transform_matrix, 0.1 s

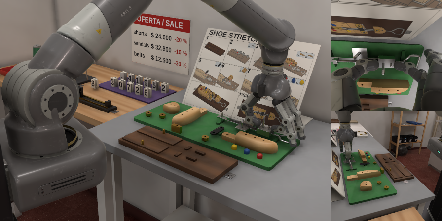R 711 -35 37, 0 0 -100, 27 -96 0, 33, tips 0 -30 158, 30 100 173, 0 26 161, -30 100 173. Camera -159 -745 547, 53 75 -39, 82 -57 1
matrix: 0.964 0.266 0.000 0.711 0.266 -0.964 -0.003 -0.035 -0.001 0.003 -1.000 0.037; gripper: 0.033; thumb: 0.000 -0.030 0.158; index: 0.030 0.100 0.173; middle: 0.000 0.026 0.161; ring: -0.030 0.100 0.173

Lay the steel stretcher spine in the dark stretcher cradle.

matrix: 0.964 0.266 0.000 0.710 0.266 -0.964 -0.004 -0.035 -0.001 0.003 -1.000 0.037; gripper: 0.018; thumb: 0.000 -0.016 0.151; index: 0.030 0.097 0.175; middle: 0.000 0.004 0.149; ring: -0.030 0.097 0.175
